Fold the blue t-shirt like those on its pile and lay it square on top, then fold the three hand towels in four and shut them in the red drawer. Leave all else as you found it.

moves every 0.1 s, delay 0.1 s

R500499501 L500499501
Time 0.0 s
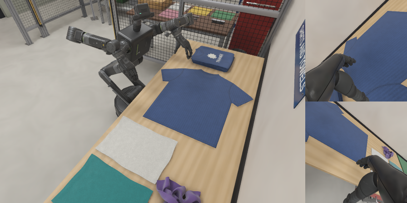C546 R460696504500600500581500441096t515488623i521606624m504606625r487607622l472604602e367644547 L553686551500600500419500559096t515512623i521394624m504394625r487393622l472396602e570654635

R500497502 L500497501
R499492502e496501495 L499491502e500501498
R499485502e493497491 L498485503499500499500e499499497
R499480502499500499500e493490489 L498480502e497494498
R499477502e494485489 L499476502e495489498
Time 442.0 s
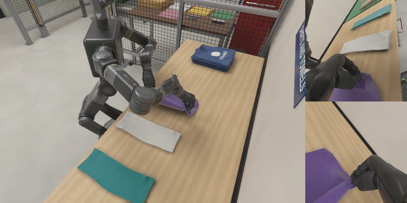C546 R553713447505600499600495493000t515539625i522551626m503550626r487547622l473549609e487637386 L488712483501600493484507598000t518455622i521442626m505447625r487452622l472450609e492682587

hold
R500498501 L498499501
R503495507 L501497506
R505493513 L504495511
R507492517 L506495514
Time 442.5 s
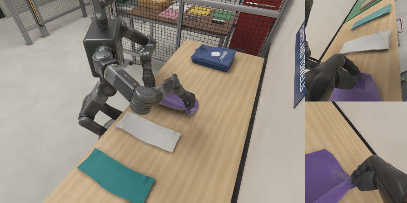C546 R554712448505600500600495493000t515539625i522551626m503550626r487547622l473549609e488637386 L488712484501600493484507598000t518455622i521442626m505447625r487452622l472450609e492682588

R508494519 L506496515
R508495519e515497514 L507497515
R509497518e515498515 L507497516
R510498519e515500516 L508499517
R510501521e515503517 L508502518
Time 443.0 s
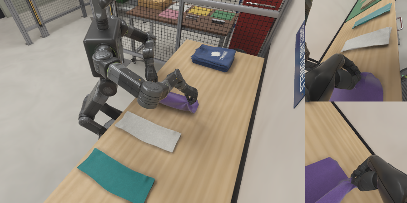C546 R559710458505600499600495493000t515539625i522551626m503550626r487547622l473549609e495636393 L492710492501600493484507598000t518455622i521442626m505447625r487452622l472450609e490678596

R510504522e515504518 L508505518
R510507521e514506518 L508507518
R510508519e513506518 L507509517
R509509518e512506518 L507510516
R508510516 L506511514
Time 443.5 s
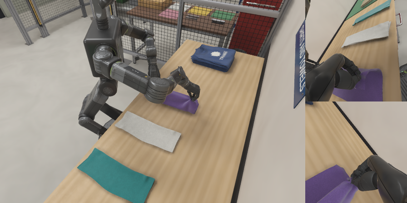C546 R564714468505600499600495493000t515539625i522551626m503550626r487547622l473549609e503638403 L497714501501600493484507598000t518455622i521442626m505447625r487452622l472450609e486675605

R507512514 L505512513
R506512513 L505513511
R505513512 L504514510
R505514510 L503514509
R504513508 L503513508
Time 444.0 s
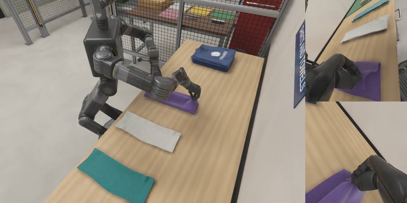C546 R568721476505600499600495493000t515539625i522551626m503550626r487547622l473549609e508643411 L500722507501600493484507598000t518455622i521442626m505447625r487452622l472450609e482674610

R502508504 L502508505
hold
hold
hold
hold
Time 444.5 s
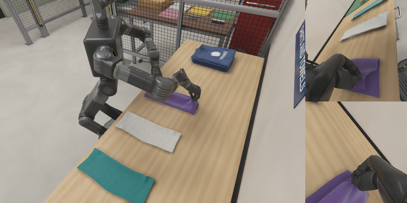C546 R569724477505600499600495493000t515539625i522551626m503550626r487547622l473549609e509646414 L501725509501600493484507598000t518455622i521442626m505447625r487452622l472450609e480675612

hold
R499499500500501497500
R499499500500502494500
R499499500499502493500 L499500500
R499499501499502492500e500503502 L499500501501500500500
R499499501499502491500
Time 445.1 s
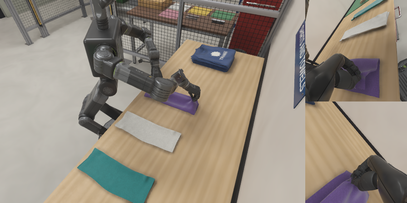C546 R569724477512599499599488491000t515539625i522551626m503550626r487547622l473549609e508648414 L502725509501600493484507598000t518455622i521442626m505447625r487452622l472450609e480675612

R500500502499502491500 L499500501
R499501502499502491500 L499502501
R499500503499503491500 L499502501
R500500503499503491500t507545473 L498502502
R500501503499502491500 L498502502
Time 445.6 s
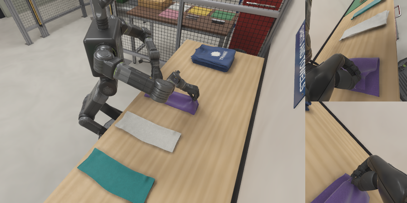C546 R570725478527596496595473488000t515540625i522551626m503550626r487547622l473549609e508651415 L502726509501600494484507599000t518455622i521442626m505447625r487452622l472450609e480675611

R500504503499502492500 L498505502501499500500
R500507504499503493500 L498508501502499501500
R500513505499503495500i496473485e502512514 L498513501502500501500
R499517506500503497500e502513515 L498516502502500501500
R499512504500502498500 L498511502502500500500
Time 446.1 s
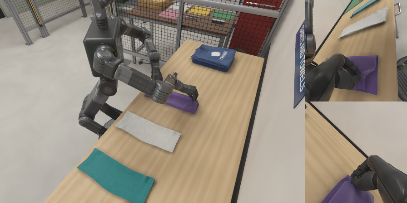C546 R570728481539592494591461484000t515540625i522551626m503550626r487547622l473549609e508657420 L502729510501600496484505599000t518455622i521442626m505447625r487452622l472450609e480676611

hold
hold
L498500500
hold
Rt507544474i496473486 Lt503466479
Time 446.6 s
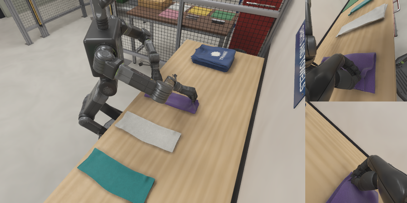C546 R570731482540591493590459482000t515540625i522551626m503550626r487547622l473549609e509660423 L502732510501600497484503599000t518455622i521442626m505447625r487452622l472450609e479677611

R500498499t504530484i497484492m502495495r499507501l498506501 Lt501479488i499516493m500504496r500493501l499494501
Rt501501497i499506499m501513500r499517501l497518501 L498499500t498505499i500497498m499489499r499482502l498485501
Rt500480500i499521499m501521500r500525500l499525500 Lt497524502i500485500m500485500r500472501l500477500
Rt500476500i497523500m500518499r500518499l501519499 Lt497528503i500483500m500480501r501480500l501483500
Rt500475501i497520499m500516499r501509499 Lt498524502i500485500m500484501r501490498l501490499
Rt500490500i498508500m500507500r501506499l501506499 Lt499509500m500492500r500497498l501494499
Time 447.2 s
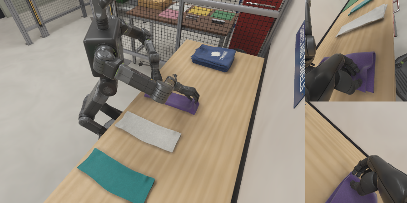C546 R570731481540591493590459482027t515527624i522568626m504568626r487570622l471572610e509660422 L501732510500600497484503599027t516473624i521430626m504432625r487427623l471429610e479677611

Rt500498500i499501500 Li500499500m500498500r500499499
Lt500499500
Rt500501500
Li500501500l500499500
R499498500 L499498500
hold
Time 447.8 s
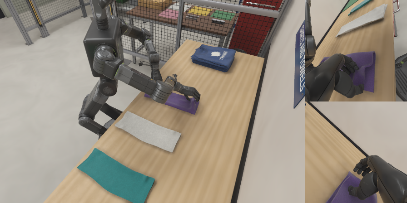C546 R570731481540591493590459482042t515518624i521575626m504575626r488575621l472578609e509659422 L501732510501600497484503599042t515482624i521424625m504424625r487424622l472423609e479677611

R500497500t500501501 L499498500
L499498500
R499497500 L499497500
L499497500
R499497500
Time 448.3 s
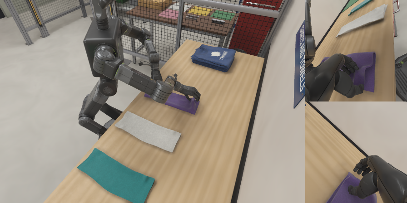C546 R570730482540591493590459483041t515519625i521575626m504575626r488576621l472578609e509659422 L501732511501600497484503599042t515482624i521425625m504424625r487424622l472422609e479677611

L499498500
R499497499 L499497500
hold
R499498500
hold
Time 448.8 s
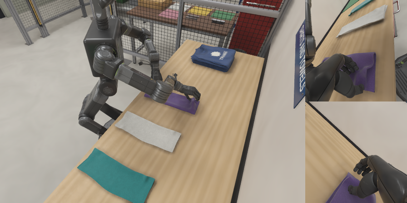C546 R570730481540591493590459483041t515519625i521575626m504575626r488576621l472578609e509659422 L501731511501600497484503599042t515482624i521425625m504424625r487424622l472422609e480676611

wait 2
R499494500 L499494499
R499489500 L499489499
R499485499 L499485500
R499484499 L499485500
R500483500e502489497 L499484500
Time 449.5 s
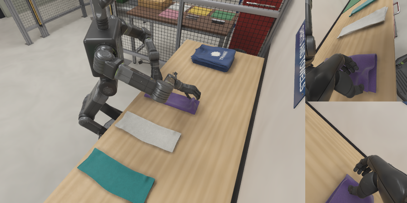C546 R570726482540591493590459482041t515519625i521575626m504575626r488576621l472578609e509657421 L501727511501600497484503599042t515482624i521425625m504424625r488424622l472422609e480675611

R499483500e503489499 L499484500
R499484500 L500483500
R499484500 L499483500
R499485500 L499485499
R499487500 L499488499
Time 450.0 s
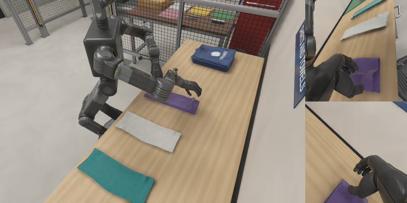C546 R570718482540591493590459482041t515519625i521575626m504575626r488576621l472578609e510652419 L502719511501600497484503599042t515482624i521425625m504424625r488424622l472422609e482672612

R499492500 L499492500
hold
L499499500
hold
R498498499 L500499500
R494498498 L503497503500496500500
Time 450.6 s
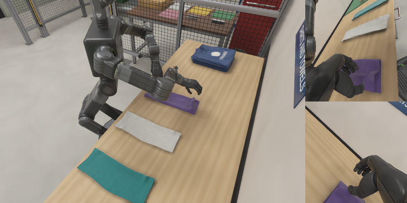C546 R570715482540591493590459483041t515519625i521575626m504575626r488576621l472578609e510651418 L502716511501600497484503599042t515482624i521425625m504424625r488424622l472422609e483671612

R491497498500499500500 L507496506500491500500
R488497498500498500500 L509495508500489500500
R487497497500498500500e498496493 L510495509500488500500
R486497496500498500500 L511494509500487500500
R486497496500498500500 L512494510500487500500
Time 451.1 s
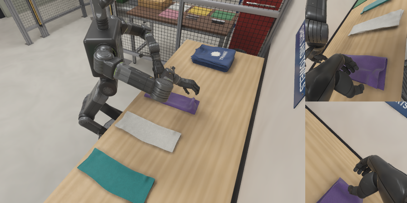C546 R565714480540591494590459485041t515519625i521575626m504575626r488576621l472578609e509650415 L506714514501600497467503594042t515482624i521425625m504424625r488424622l472422609e481670614

R485497496500498501500 L513493510501487500500
R484497496500498501500 L513493510501486500500
R484496497500497500500 L513493510500485500500e498496504
R484496496500497500500 L513494511500485500500
R484496496500498500500 L513493512500485500500
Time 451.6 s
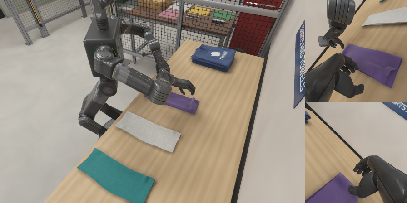C546 R557712478540592496591460489041t515519625i521575626m504575626r488576621l472578609e506649411 L514711520501600498443502582042t515482624i521425625m504424625r488424622l472422609e479670616

R484497496500498501500e497495493 L513493512501485500500
R483497496500497501500 L514493511501484500500
R483496496 L515493511500484500500
R483497495500498500500 L514493511500484500500
R483497496500497500500 L514493512501484500500
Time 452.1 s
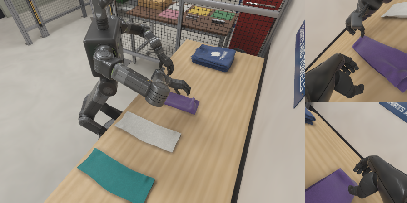C546 R549711476539592497592461492041t515519625i521575626m504575626r488576621l472578609e504648406 L522707526501600498422502563042t515482624i521425625m504424625r488424622l472422609e479669617

R483497496499497501500 L514493511501484500500
R483497496499498501500 L514492511501485500500
R483497496500498500500e496497493 L514493512500485500500
R484497496500498500500 L514493512500485500500
R485496496500498500500 L513493511501485500500
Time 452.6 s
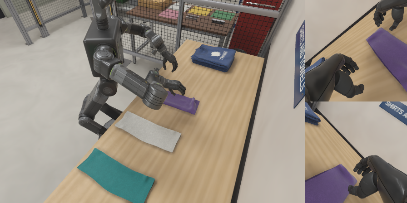C546 R540710474539592499592461497041t515519625i521575626m504575626r488576621l472578609e501648402 L530704533501600499407501538042t515482624i521425625m504424625r488424622l472422609e480669616

R485497496500497501500 L513493510501486500500
R485497496 L513493510500486500500
R485496497500498500500 L512494510500486500500
R486497497500498500500 L511494509501488500500
R487498497500498501500 L511494509501488500500
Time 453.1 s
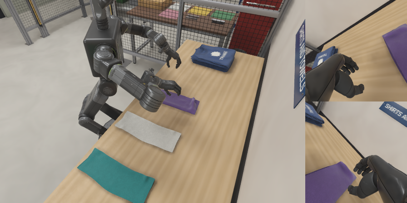C546 R532708472538592500592462501041t515519625i521575626m504575626r488576621l472578609e498647398 L537701538500600499401500512042t515482624i521425625m504424625r488424622l472422609e482669614

R488498497500498501500e497496495 L510494508500489500500
R489497497500498500500 L509495507500490500500
R493497499 L505497505500494500500
hold
hold
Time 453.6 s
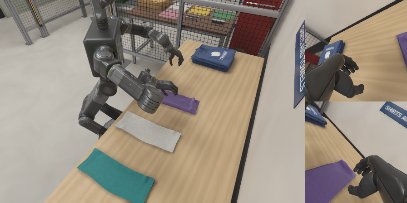C546 R528708471538593502593462503041t515519625i521575626m504575626r488576621l472578609e496647395 L541699541500600499400500496042t515482624i521425625m504424625r488424622l472422609e485669611

hold
R499499500 B498499499
B493496494
B485492488
B476488481
B467484475
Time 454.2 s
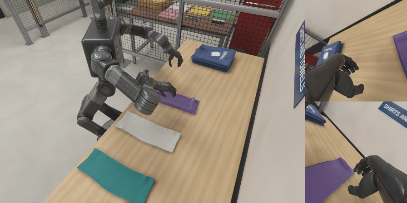C546 R523708467537593500593463501041t515519625i521575626m504575626r488576621l472578609e491647392 L539700537500600499400500499042t515482624i521425625m504424625r488424622l472422609e484669609

B460481470
B454478465
B449476461
B444473457
R499499500 B441472454
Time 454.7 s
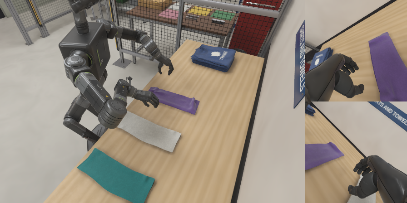C546 R493708444537593496592462490041t515519625i521575626m504575626r488576621l472578609e456647375 L517699511500600500401500512042t515482624i521425625m504424625r488424622l472422609e473669591

B438471452
B436471451
B436470451
B437471452
B438471453
